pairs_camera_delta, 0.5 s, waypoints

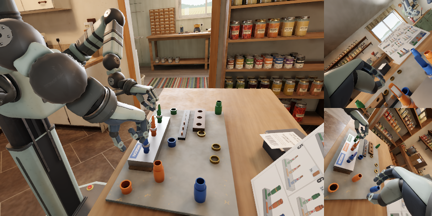R -68 75 398, 6 88 47, 74 -36 57, 31, tips 12 18 104, 20 61 105, 5 62 105, -9 34 55. L -32 2 676, 51 86 4, -73 40 56, 0, tips 14 -34 101, 14 -43 102, 6 -37 61, -8 -34 54. Base. Camera 460, -8 -89 -45

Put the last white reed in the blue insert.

R: position x=+0 y=-1 z=+1 rotation rx=-0.1 ry=+0.0 rz=+0.0 grip=+1 thumb thumb_x=+0 thumb_y=+0 thumb_z=+0 index index_x=+0 index_y=-1 index_z=+0 middle middle_x=+0 middle_y=+0 middle_z=+0 ring ring_x=+0 ring_y=+0 ring_z=+0 | L: position x=+88 y=-52 z=+71 rotation rx=+1.5 ry=-16.9 rz=+15.2 grip=+6 thumb thumb_x=-1 thumb_y=+8 thumb_z=+3 index index_x=-1 index_y=-10 index_z=+4 middle middle_x=+0 middle_y=+0 middle_z=+0 ring ring_x=+0 ring_y=+0 ring_z=+1 | base forward=+0 left=+0 turn_left=+0.0
